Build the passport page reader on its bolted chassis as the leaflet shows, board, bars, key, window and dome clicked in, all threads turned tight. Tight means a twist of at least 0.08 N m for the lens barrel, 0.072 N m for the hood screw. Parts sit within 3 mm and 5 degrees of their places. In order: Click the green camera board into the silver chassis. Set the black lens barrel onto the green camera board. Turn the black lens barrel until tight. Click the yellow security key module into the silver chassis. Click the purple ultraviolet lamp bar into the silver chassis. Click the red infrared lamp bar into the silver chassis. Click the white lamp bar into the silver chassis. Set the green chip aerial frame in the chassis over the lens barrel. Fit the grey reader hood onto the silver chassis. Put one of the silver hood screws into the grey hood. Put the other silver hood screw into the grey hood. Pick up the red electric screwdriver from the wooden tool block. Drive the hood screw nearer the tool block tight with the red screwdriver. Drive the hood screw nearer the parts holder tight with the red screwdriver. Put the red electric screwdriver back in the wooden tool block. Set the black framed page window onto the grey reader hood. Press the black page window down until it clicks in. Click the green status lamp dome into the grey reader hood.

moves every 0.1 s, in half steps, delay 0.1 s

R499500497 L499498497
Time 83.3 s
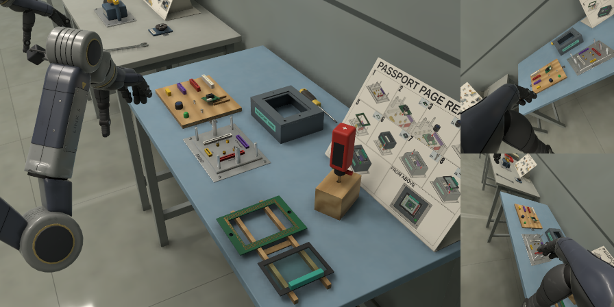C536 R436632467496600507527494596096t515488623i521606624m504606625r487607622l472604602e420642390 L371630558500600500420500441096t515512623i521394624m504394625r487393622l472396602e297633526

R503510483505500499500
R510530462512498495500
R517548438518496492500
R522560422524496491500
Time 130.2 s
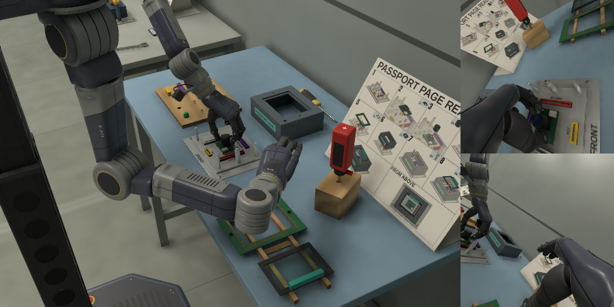C536 R517678475522574564524433570096t515488623i521606624m504606625r487607622l472604602e434660454 L484703547500600500402500521035t515479624i524428625m507428625r490460566l479460558e428606610

L500498500500404500500l500501501e487588467
L498500499501404498500
L498500499503402499500e510576434
L497500501502402501500
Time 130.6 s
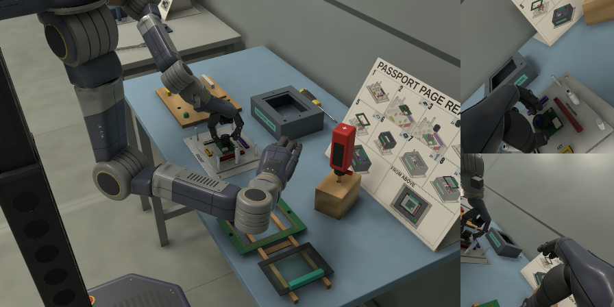C536 R517678475522574564524433570096t515488623i521606624m504606625r487607622l472604602e434660454 L484703547500600499413500451036t515479624i524428625m507428625r490460566l478461559e427624600

L497500501500402500500e521554420
L497500501501402498500
L498500499503402499500e526530416
L496502500502402501500
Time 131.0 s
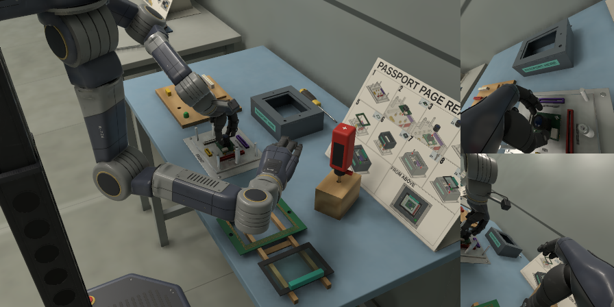C536 R517678475522574564524433570096t515488623i521606624m504606625r487607622l472604602e434660454 L484703547500600500469500405036t515479624i524428625m507428625r490460566l478461559e431634583

L496500500500404500500e526508427
L496500500500404500500
L500498500500408500500
L497498501500424500500
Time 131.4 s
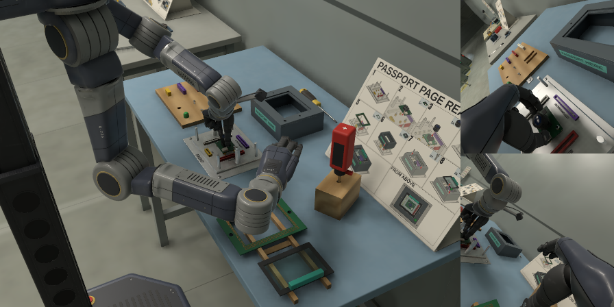C536 R517678475522574564524433570096t515488623i521606624m504606625r487607622l472604602e434660454 L483703547500600500540500408036t515479624i524428625m507428625r490460566l478461559e436635568

L497498501500446500500
L497498501500472500500
hold
hold
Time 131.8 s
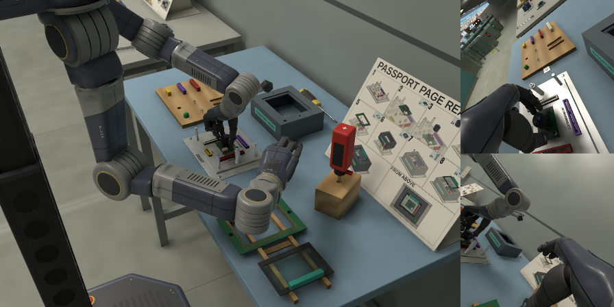C536 R517678475522574564524433570096t515488623i521606624m504606625r487607622l472604602e434660454 L483703547499600501562501421036t515479624i524428625m507428625r490460566l478461559e438634564

Lt500496500i500503500m500504500
L497500501499500497500t500488500i500511500m500512500
Li500511500m500512500
L496498502500500500500t500497500i500503500m500501500
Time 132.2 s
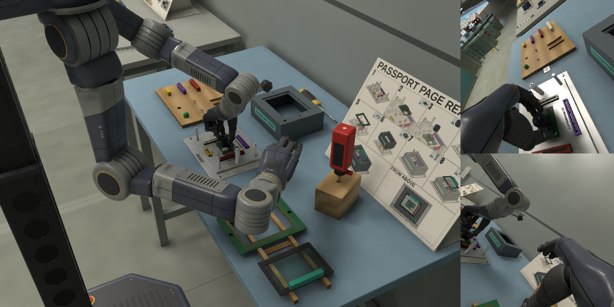C536 R517678475522574564524433570096t515488623i521606624m504606625r487607622l472604602e434660454 L483703547500600500562500421020t515471625i524436626m507436626r490460566l478461559e438634565

Lt501495498i499500499m499502498r500500499
Lt502486495i499504498m499506496r500500497l501500498
L497500501500504500500t502479493i499508497m499509496
L497498501500520500500t502481494r500500497l501500497e500496512
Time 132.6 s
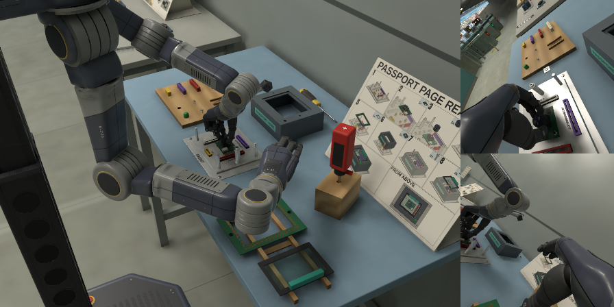C536 R517678475522574564524433570096t515488623i521606624m504606625r487607622l472604602e434660454 L483703547500600500561500421019t515470624i523436625m506436625r490460564l479461558e438634565

L496498502500538500500t501481494i499509498m500510497r500500497
L498498503500562500500r500500497l501500498
L498498503500582500500m500509497r500500497l500500498
L499498502500590500500r500500497l500500498e479502557
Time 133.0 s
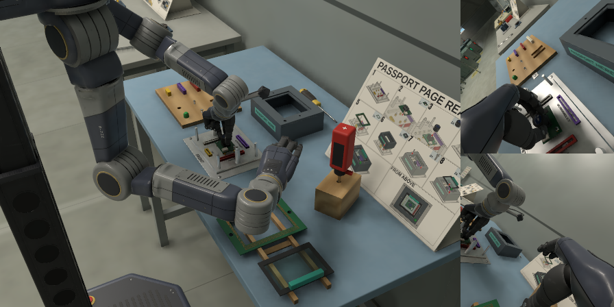C536 R517678475522574564524433570096t515488623i521606624m504606625r487607622l472604602e434660454 L483703547500600500521500402018t515470624i524437625m506437625r490460560l479461555e435636572

L499498502500592500500
L499498502500592500500r500499498l500499498e479486569
L501498503501590498500
L501498503499590497500e479470576
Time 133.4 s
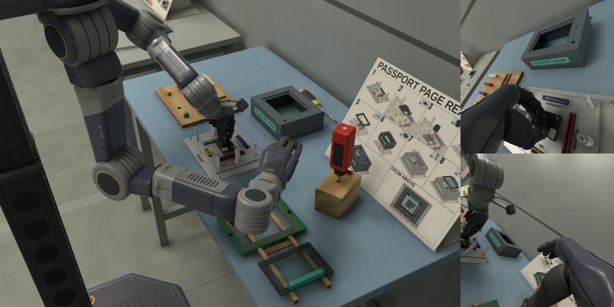C536 R517678475522574564524433570096t515488623i521606624m504606625r487607622l472604602e434659454 L483703547500600501454500411018t515470624i524437625m506437625r490459558l479460552e430633586

L502498501498590499500t502480493r499499499l500499499
L502498501500592500500e485448574
L502498501500592500500
L502498501500590500500r500499499l500499499e492430562
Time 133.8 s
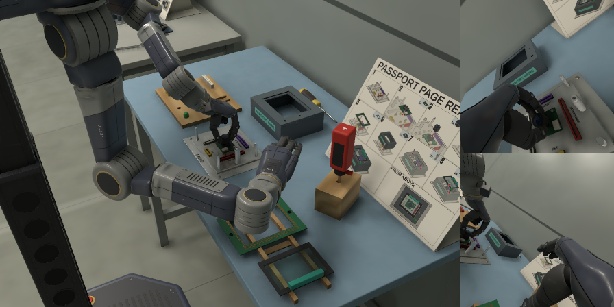C536 R517678475522574564524433570096t515488623i521606624m504606625r487607622l472604602e434660454 L483703547500600501408500461018t515470624i524437625m506437625r490459557l478459552e426623602

L500498500500590500500
L500498500500592500500e513414538
L501498498497592501500
L501498498497590501500
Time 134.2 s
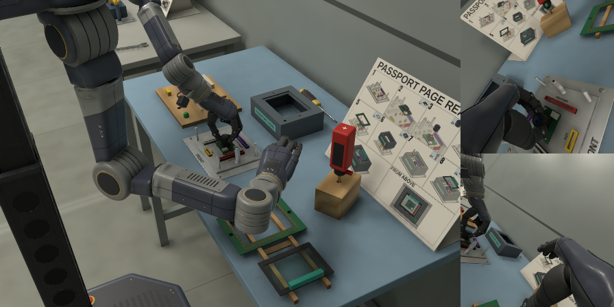C536 R517678475522574564524433570096t515488623i521606624m504606625r487607622l472604602e434660454 L483704547500600501404500529018t515470624i524437625m506437625r490458556l478458551e428606610

L501498498497590501500
L501498498500592500500
L502498497500588500500t500481494r500499500e558450444
Re501498498 L502498497499572502500
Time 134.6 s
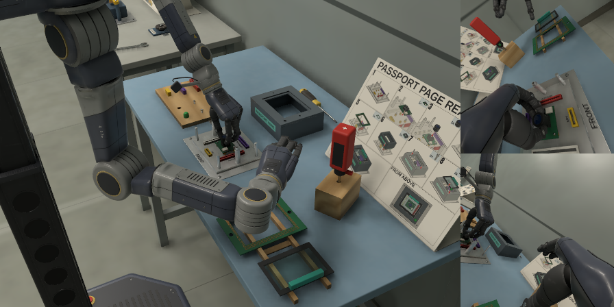C536 R517678475522574564524433570096t515488623i521606624m504606625r487607622l472604602e434660454 L483704547501600501444500583018t516470624i524437625m506438625r490458556l478458551e440589602

L498498499499552502500e519498474
L498498499500528500500
hold
hold
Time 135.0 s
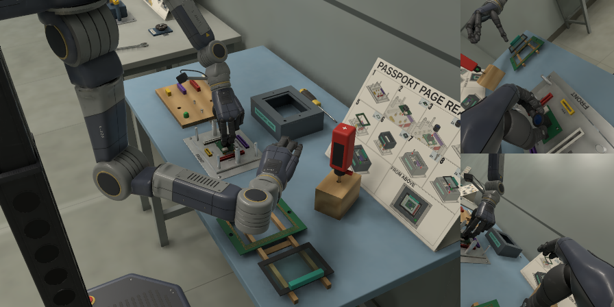C536 R517678475522574564524433570096t515488623i521606624m504606625r487607622l472604602e434660454 L483703547500600501466500594018t515470624i524437625m506437625r490457556l478458551e443589599

hold
hold
L500498496
hold
L500498496
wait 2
L498498499
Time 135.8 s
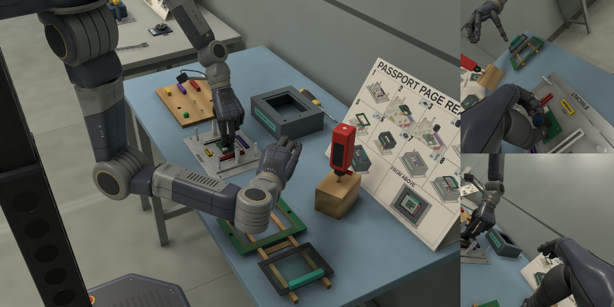C536 R517678475522574564524433570096t515488623i521606624m504606625r487607622l472604602e434660454 L483703547500600501466500594018t515470624i524437625m506438625r490457556l478458551e443589598

hold
hold
hold
L498498499
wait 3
Lt500486496i499505498m500505498
Lt500496499i500502499m500502499
Lt500501500i500499500m500499500
Lt500502500i500498500m500498500
Lt500503500i500496500m500497500
L497500501t500504500i500495500m500495500
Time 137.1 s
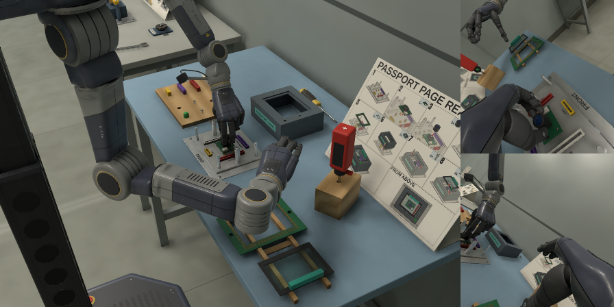C536 R517678475522574564524433570096t515488623i521606624m504606625r487607622l472604602e434660454 L483703547500600500466500594024t515474624i524435625m506435625r490457556l478458551e443589599

Lt500506500i500494500m500493500r500502504l500501501
Lt500504500r500501504l501502505
Lt500502500m501497500r500501507l500502504
Lr500501505l501501506
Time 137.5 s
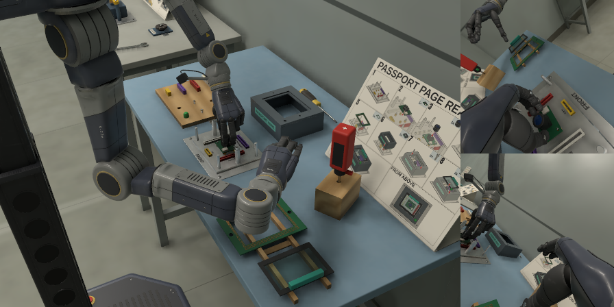C536 R517678475522574564524433570096t515488623i521606624m504606625r487607622l472604602e434660454 L483703547500600500466500594035t515479624i524429625m506428625r490459561l478460555e443589599

Lr500501505
L499498497500496500500r500500502l501501504
L499498497500494500500r500500501l500500502
L499498497500490500500r500500501l500500501
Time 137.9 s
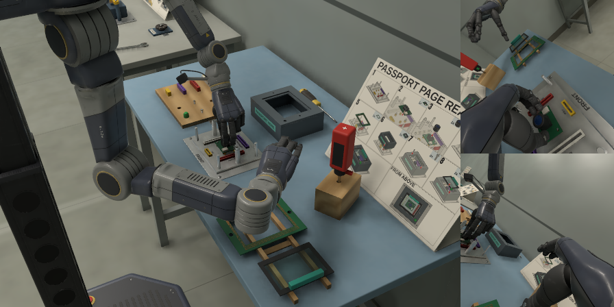C536 R517678475522574564524433570096t515488623i521606624m504606625r487607622l472604602e434660454 L484703546500600501463499593035t515479624i524429625m507428625r490459565l479461559e443589599

L498498499500488500500e491506511
L497498501500490500500
L499500502498492499500
hold
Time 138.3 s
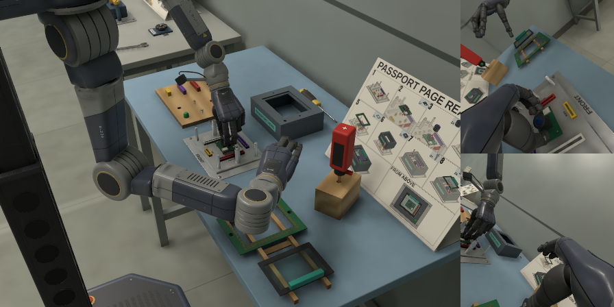C536 R517678475522574564524433570096t515488623i521606624m504606625r487607622l472604602e434660454 L484703546500600500456500590035t515479624i524429625m507428625r490460566l479461560e441590601

hold
hold
L496498500
Lt500495500i500504500m500505500
Lt500488500i500511500m500512500
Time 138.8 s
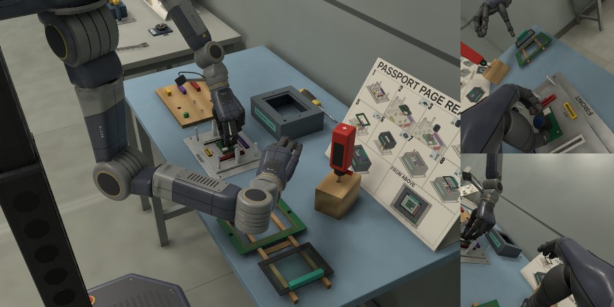C536 R517678475522574564524433570096t515488623i521606624m504606625r487607622l472604602e434660454 L484703546500600500456500590033t515478624i524430625m507429625r490460566l479461560e441590601

Lt500488500m500512500
Lt501499499i499498500m500499499
Lt501493497i499497499m499499498r500500498l500500499
Lt502485495i499502498m499503497r500500497l500500497
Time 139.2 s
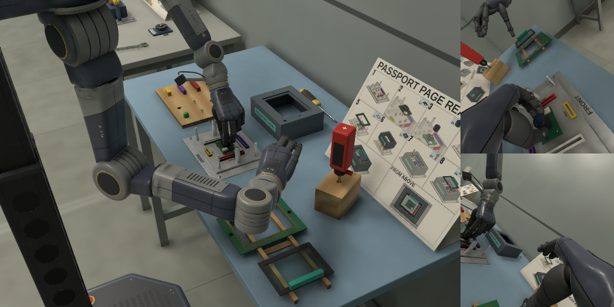C536 R517678475522574564524433570096t515488623i521606624m504606625r487607622l472604602e434660454 L484703547500600500456500590023t515473624i523434625m506435624r490460566l479461559e441590601

Lt502481494i499507498m500507497r500500497l501500497
L498498496500506500500m500505498r500500497l501499497
L498498496500514500500t502481494i499507499m500507498r500500497
L498496496500520500500r500500497l500500498e502506497
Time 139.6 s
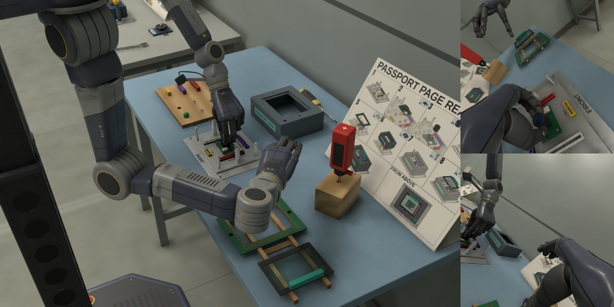C536 R517678476522574564524433570096t515488623i521606624m504606625r487607622l472604602e434660454 L483704547500600500460500592019t515470623i523436624m506437624r490460562l479460556e441590601

L499498495500524500500i499508498r500500497l500500498
L498498496500522500500l500500498e503510495
L498498496500516500500t501480494r500499497l500499498
hold
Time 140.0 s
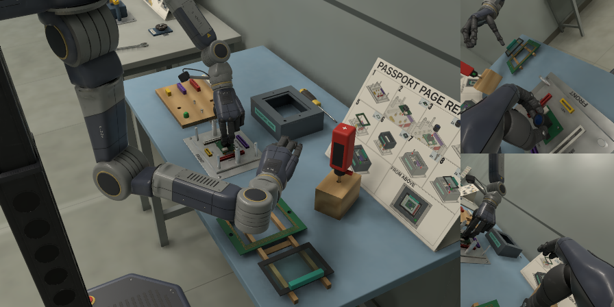C536 R517678475522574564524433570096t515488623i521606624m504606625r487607622l472604602e434660454 L484703547500600500474500597018t516471624i523437625m506438624r490459558l479460553e441592600

hold
Lt501486496i500505499m500504499l500500499
Lt500496499i500501500m500501500l500501500
Lt500501500i500499500m500499500r500500501l500500501
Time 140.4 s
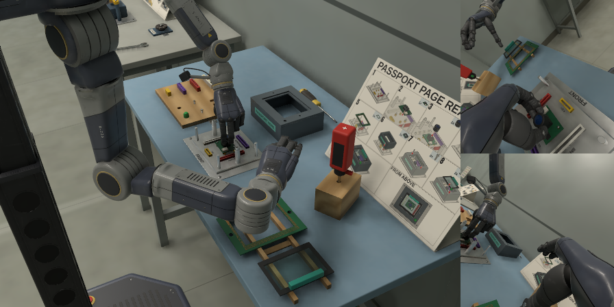C536 R517678475522574564524433570096t515488623i521606624m504606625r487607622l472604602e434660454 L484703547500600500475500597019t516471624i523437625m506438624r490459557l478459552e441592600

Lt500502500i500498500m500498500
Lt500502500i500496500m500496500
Lt500503500i500495500m500495500
Lt500504500i500495501m500494501r500500502l501501502
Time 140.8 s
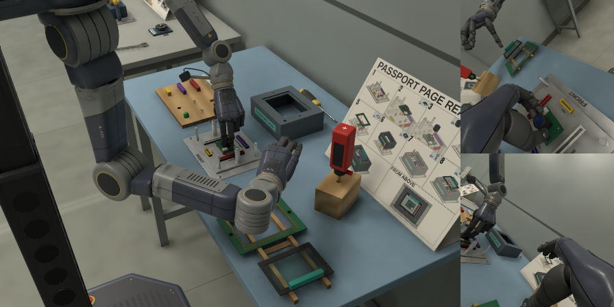C536 R517678475522574564524433570096t515488623i521606624m504606625r487607622l472604602e434660454 L484703546500600500475500597027t515475624i523433625m506434624r490459558l478459553e442592600

Lt500504500m500495501l501502503
Lt500502500i500498500r500501506l501502503
Li500499500m500498500l500501503
Lr500500504
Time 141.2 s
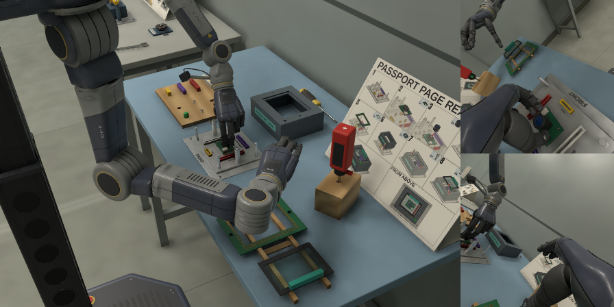C536 R517678475522574564524433570096t515488623i521606624m504606625r487607622l472604602e434660454 L484703546500600500475500597034t515479624i523429625m506429625r491460564l479462557e442592600

L497498501500498500500i500499500l500500502e494506506
L497498501500494500500r499500501e492510509
L497500501500490500500e493506508
L497500501500488500500r500500501l500499501e493504508
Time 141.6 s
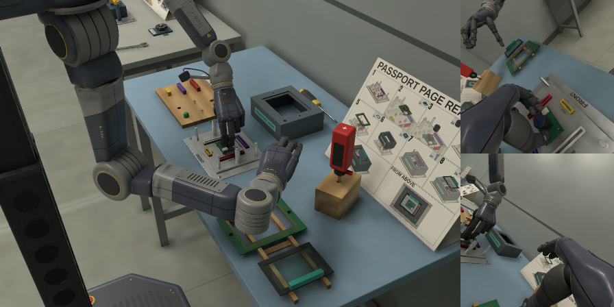C536 R517678475522574564524433570096t515488623i521606624m504606625r487607622l472604602e434660454 L483703546500600500471500596035t515479624i523428625m506428625r490460565l479462559e440592601

L497498501500490500500
L498498499500492500500
hold
hold
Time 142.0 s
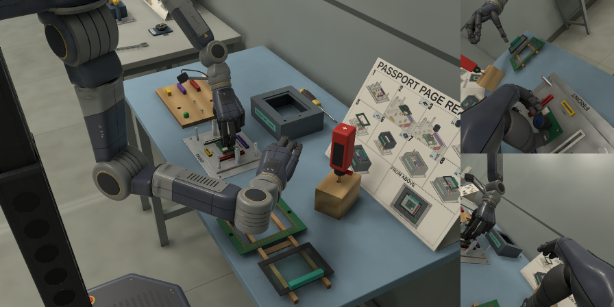C536 R517678475522574564524433570096t515488623i521606624m504606625r487607622l472604602e434660454 L484703546499600500466500594035t515479624i523428625m506428625r490460566l479461559e440592602

L497500501
hold
hold
L496500502
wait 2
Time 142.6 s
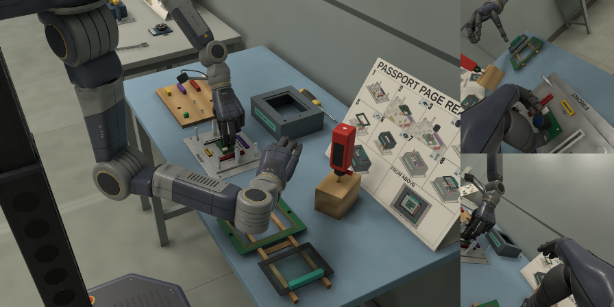C536 R517678475522574564524433570096t515488623i521606624m504606625r487607622l472604602e434660454 L483704547500600500466500594035t515479624i523428625m506428625r490460566l479461559e439593602

Lt500499500i500501500
Lt500491500i500509500m500509500
Lt500488500i500512500m500511500
Lt500489500i500511500m500511500
Lt500502500m500505500
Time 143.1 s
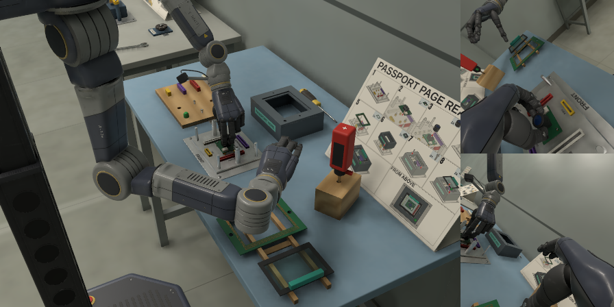C536 R517678475522574564524433570096t515488623i521606624m504606625r487607622l472604602e434660454 L483703547500600500466500594020t515472625i524437626m506437626r490460566l479461559e439592602

Lt500494498i499503499m500502499r500500499
Lt501485495i499505497m500505496r500500497l500500498
Lt502476492i498508496m499508495l501500497
Li499509497r500500497
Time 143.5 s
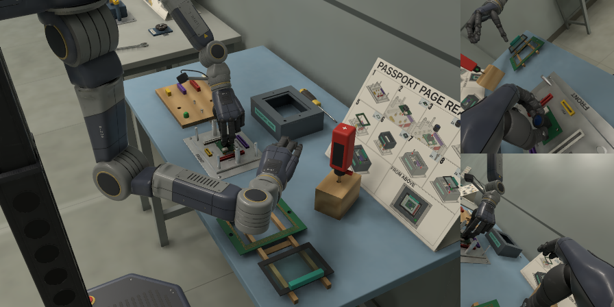C536 R517678475522574564524433570096t515488623i521606624m504606625r487607622l472604602e434660454 L483704547500600500466500594018t515471624i524438625m506437625r490460564l479461558e439593602

L498498499501510498500i498511496m500510496r500500497l501499497e496506502
L498498499501526498500r500500497e494518503
L499498497500546500500r500500497l500500498e494534499
L498498499500564500500i499510497r500500497l500500498e501548487
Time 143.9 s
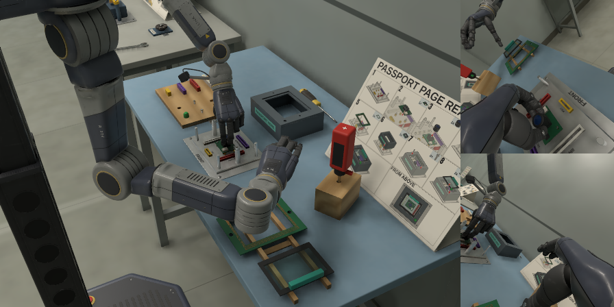C536 R517678475522574564524433570096t515488623i521606624m504606625r487607622l472604602e434660454 L483704547500600500484500599018t515471624i523438625m507438625r490460560l479460555e438597603

L498498499500572500500e513544470
L498498499500576500500r500499498l500499498
L497498498500576500500
L497498498502576501500
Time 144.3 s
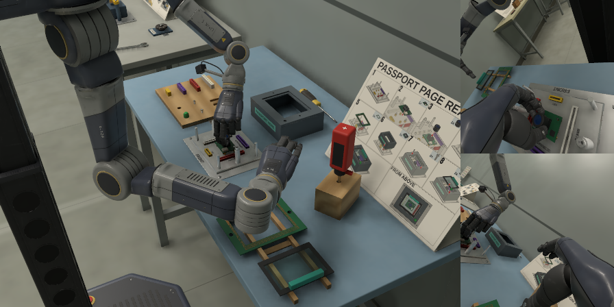C536 R517678475522574564524433570096t515488623i521606624m504606625r487607622l472604602e434660454 L483704547501600500539500592018t515471624i524438625m507438625r491459558l479459552e443604594

L497498498502568501500r499499499l500499499
L497498498500552500500e521520448
L496498500500530500500
L496498500500512500500r500499499
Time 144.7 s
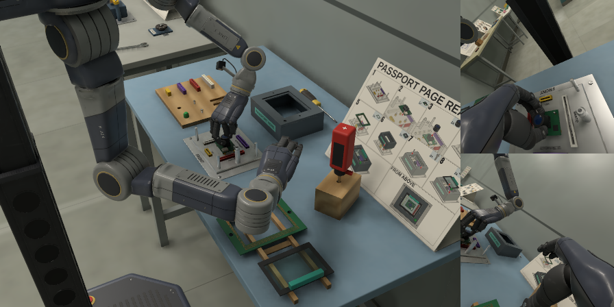C536 R517678475522574564524433570096t515488623i521606624m504606625r487607622l472604602e434660454 L483704547500600500571500571018t516471624i524438625m507438625r490458557l478458551e448607583

hold
hold
L496498500500518500500
L496498500500538500500
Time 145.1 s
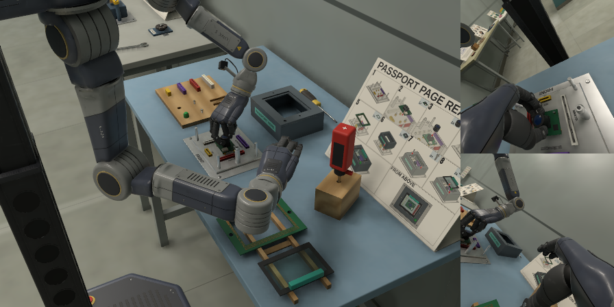C536 R517678475522574564524433570096t515488623i521606624m504606625r487607622l472604602e434660454 L483704547500600500575500566018t515471624i524438625m507438625r490457556l478458551e449607581

L496498500500558500500
L496498500500574500500
L496498500500582500500e513516429
L496498500502584501500
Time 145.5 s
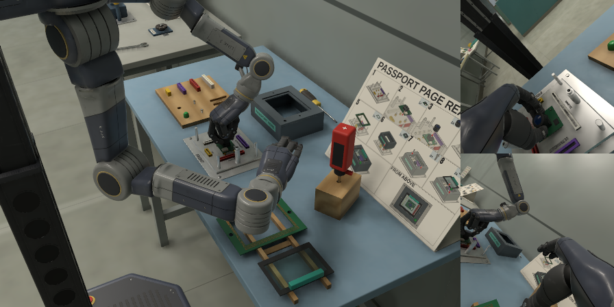C536 R517678475522574564524433570096t515488623i521606624m504606625r487607622l472604602e434660454 L483704547500600500598500520018t516471624i524438625m507438625r490457556l478458551e452609568

L496498500502584501500
L496498500500584500500e506496469
L497498501500584500500
L497498501500584500500e503488495
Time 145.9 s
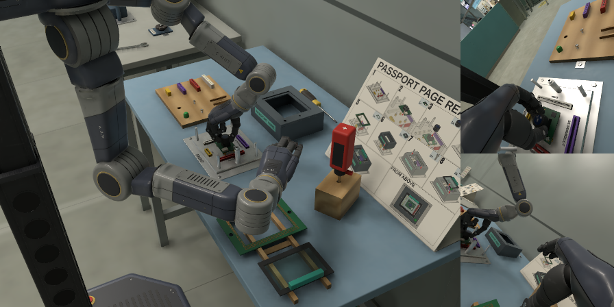C536 R517678475522574564524433570096t515488623i521606624m504606625r487607622l472604602e434660454 L483704547500600500591500459018t516471624i524438625m507438625r490457556l478458551e454608561

L497498501501584498500
L496498502500580500500e502486513
L497498501500566500500
L497498501500548500500
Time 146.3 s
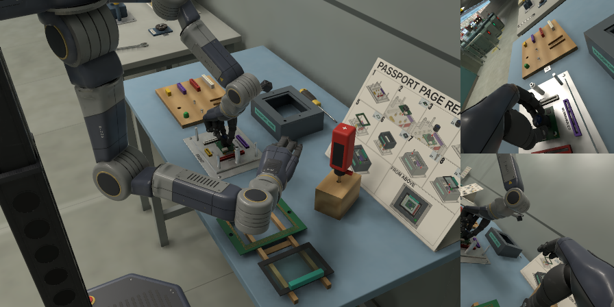C536 R517678475522574564524433570096t515488623i521606624m504606625r487607622l472604602e434660454 L483704547500600500554500416018t516471624i524438625m507438625r490457556l478458551e454605563

L497498501500526500500
hold
hold
hold
hold
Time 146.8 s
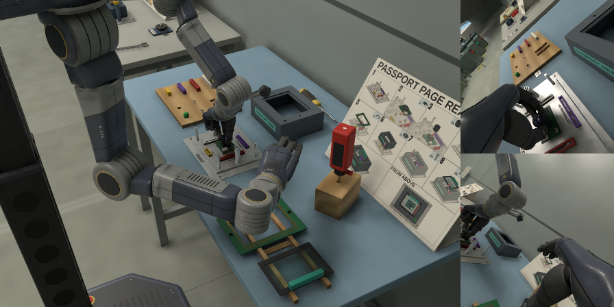C536 R517678475522574564524433570096t515488623i521606624m504606625r487607622l472604602e434660454 L483704547499600500544500410018t516471624i524438625m507438625r490457556l478458551e454603563

L497496501
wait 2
Lt501484495i498508497m499507497
Lt500495499i499503499m500502499
Lt500501500i500499500m500499500
Lt500502500i500498500m500498500
Lt500503500i500497500m500497500
Lt500504500i500496500m500496500
Lt500505500i500493500m500494500r500500503l501502502
